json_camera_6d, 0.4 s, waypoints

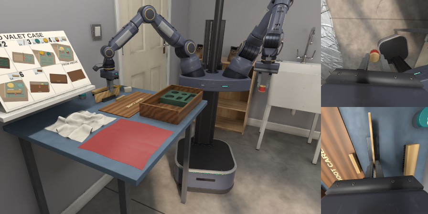R -299 -103 1261, -1 92 39, -81 -24 54, 6. L 542 -115 1110, -1 92 39, -85 -21 48, 30. Base. Camera 451, 1 -92 -39
{"right": {"position": [-0.299, -0.103, 1.261], "rotation": [-0.588, 0.307, -0.749, -0.809, -0.236, 0.538], "gripper": 0.006}, "left": {"position": [0.542, -0.115, 1.110], "rotation": [-0.526, 0.322, -0.787, -0.851, -0.211, 0.481], "gripper": 0.030}, "base": [0.000, 0.000, 0.000]}

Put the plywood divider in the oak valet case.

{"right": {"position": [-0.300, -0.114, 1.255], "rotation": [-0.587, 0.306, -0.749, -0.809, -0.236, 0.538], "gripper": 0.000}, "left": {"position": [0.542, -0.115, 1.110], "rotation": [-0.526, 0.321, -0.788, -0.851, -0.212, 0.481], "gripper": 0.000}, "base": [0.000, 0.000, 0.000]}
